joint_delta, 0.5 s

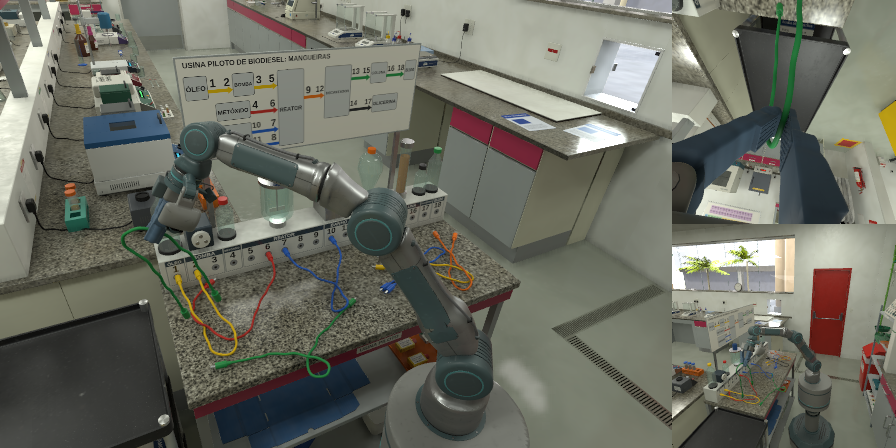R joints -55 29 49 17 74 -33, 380 621 412, 3 54 -84, -100 5 -1, 5. Torso joints 97. Base. Camera -462 527 962, 78 -30 -55, -34 -94 4

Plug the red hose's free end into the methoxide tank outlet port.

R496542293499585583495 B500500500
